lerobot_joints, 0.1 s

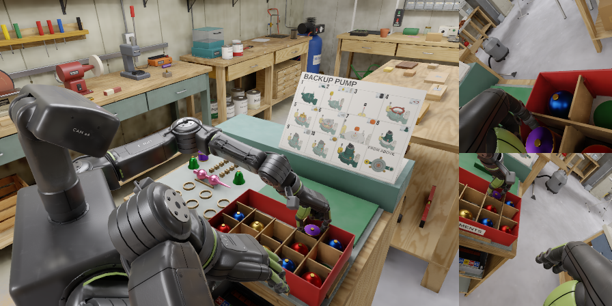R joints 144 78 -72 142 -59 108 -110, 218 -259 1124, 0 0 -100, 100 0 0, 96, tips 15 -12 123, 21 106 124, 4 106 125, -13 107 122, -28 104 102. L joints 97 10 -96 82 66 -61 56, 567 -71 932, 3 -1 -100, -92 40 -3, 25, tips 15 -19 125, 15 -74 126, 7 -44 64, -10 -41 58, -22 -41 52. Torso joints 345. Base. Camera 72 -526 1531, 41 77 -48, 87 -49 -3
{"right_j1.pos": 144.5, "right_j2.pos": 78.1, "right_j3.pos": -71.7, "right_j4.pos": 142.4, "right_j5.pos": -58.6, "right_j6.pos": 107.8, "right_j7.pos": -110.1, "right_grip.pos": 100, "right_thumb_x.pos": 14.9, "right_thumb_y.pos": -12.0, "right_thumb_z.pos": 123.1, "right_index_x.pos": 21.1, "right_index_y.pos": 105.6, "right_index_z.pos": 124.2, "right_middle_x.pos": 3.9, "right_middle_y.pos": 106.3, "right_middle_z.pos": 125.3, "right_ring_x.pos": -12.5, "right_ring_y.pos": 106.7, "right_ring_z.pos": 121.6, "right_little_x.pos": -28.2, "right_little_y.pos": 104.4, "right_little_z.pos": 102.2, "left_j1.pos": 97.3, "left_j2.pos": 10.5, "left_j3.pos": -96.2, "left_j4.pos": 81.5, "left_j5.pos": 66.2, "left_j6.pos": -61.3, "left_j7.pos": 56.3, "left_grip.pos": 26, "left_thumb_x.pos": 15.4, "left_thumb_y.pos": -19.2, "left_thumb_z.pos": 124.6, "left_index_x.pos": 15.3, "left_index_y.pos": -73.5, "left_index_z.pos": 125.9, "left_middle_x.pos": 6.5, "left_middle_y.pos": -44.4, "left_middle_z.pos": 64.2, "left_ring_x.pos": -9.9, "left_ring_y.pos": -41.2, "left_ring_z.pos": 57.7, "left_little_x.pos": -21.6, "left_little_y.pos": -41.3, "left_little_z.pos": 52.1, "t1.pos": 344.7, "forward.pos": 0.0, "left.pos": 0.0, "turn_left.pos": 0.0}

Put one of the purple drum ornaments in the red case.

{"right_j1.pos": 144.5, "right_j2.pos": 78.1, "right_j3.pos": -71.7, "right_j4.pos": 142.4, "right_j5.pos": -58.6, "right_j6.pos": 107.8, "right_j7.pos": -110.1, "right_grip.pos": 100, "right_thumb_x.pos": 14.9, "right_thumb_y.pos": -12.0, "right_thumb_z.pos": 123.1, "right_index_x.pos": 21.1, "right_index_y.pos": 105.6, "right_index_z.pos": 124.3, "right_middle_x.pos": 3.9, "right_middle_y.pos": 106.3, "right_middle_z.pos": 125.3, "right_ring_x.pos": -12.6, "right_ring_y.pos": 106.7, "right_ring_z.pos": 121.6, "right_little_x.pos": -28.2, "right_little_y.pos": 104.3, "right_little_z.pos": 102.2, "left_j1.pos": 97.4, "left_j2.pos": 10.9, "left_j3.pos": -96.2, "left_j4.pos": 82.0, "left_j5.pos": 66.2, "left_j6.pos": -61.4, "left_j7.pos": 56.3, "left_grip.pos": 10, "left_thumb_x.pos": 15.3, "left_thumb_y.pos": -27.6, "left_thumb_z.pos": 123.5, "left_index_x.pos": 16.1, "left_index_y.pos": -65.3, "left_index_z.pos": 124.8, "left_middle_x.pos": 6.5, "left_middle_y.pos": -44.4, "left_middle_z.pos": 64.1, "left_ring_x.pos": -9.9, "left_ring_y.pos": -41.4, "left_ring_z.pos": 57.7, "left_little_x.pos": -21.1, "left_little_y.pos": -40.9, "left_little_z.pos": 52.4, "t1.pos": 344.7, "forward.pos": 0.0, "left.pos": -0.2, "turn_left.pos": 0.0}
